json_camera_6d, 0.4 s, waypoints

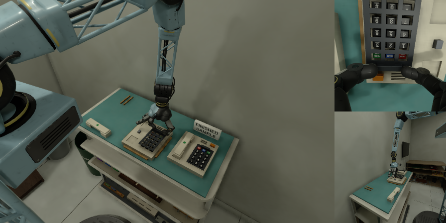R -46 103 1102, -10 77 63, -84 -40 36, 41, tips 0 -34 159, 30 121 160, 0 30 161, -30 122 159. Base. Camera 896, 3 -74 -68
{"arm": {"position": [-0.046, 0.103, 1.102], "rotation": [-0.525, 0.491, -0.695, -0.845, -0.400, 0.356], "gripper": 0.041, "thumb": [0.000, -0.034, 0.159], "index": [0.030, 0.121, 0.160], "middle": [0.000, 0.030, 0.161], "ring": [-0.030, 0.122, 0.159]}, "base": [0.000, 0.000, 0.000]}

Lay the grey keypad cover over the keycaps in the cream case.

{"arm": {"position": [-0.047, 0.108, 1.109], "rotation": [-0.525, 0.491, -0.695, -0.845, -0.400, 0.356], "gripper": 0.026, "thumb": [0.000, -0.028, 0.156], "index": [0.030, 0.123, 0.159], "middle": [0.000, 0.021, 0.157], "ring": [-0.030, 0.122, 0.159]}, "base": [0.000, 0.000, 0.001]}
